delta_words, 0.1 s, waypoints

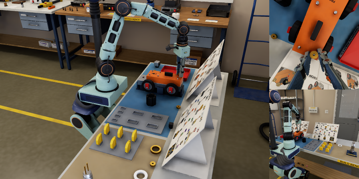R 260 711 1376, 0 100 0, -32 0 95, 24. Base. Camera 848, -1 51 86, 100 3 0

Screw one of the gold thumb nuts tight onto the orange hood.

R away 1 tipaway 0 close 23 B500500500
